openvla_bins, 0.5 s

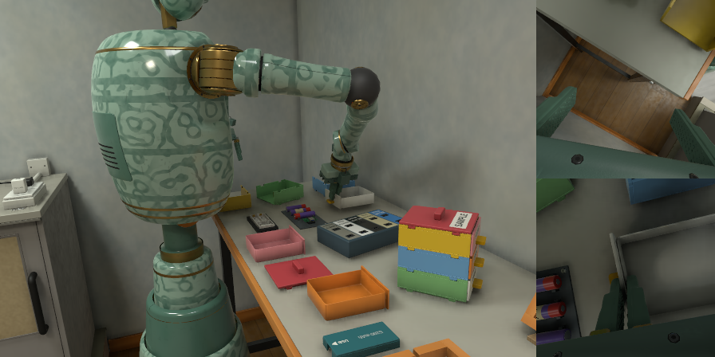R 215 55 1352, -7 79 60, 95 -13 29, 6. L -163 -72 1644, 26 97 -2, -81 20 -55, 110. Base. Camera 454, -6 -97 -25

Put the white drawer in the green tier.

88 83 139 127 110 126 0 128 128 128 128 128 128 255 128 128 128
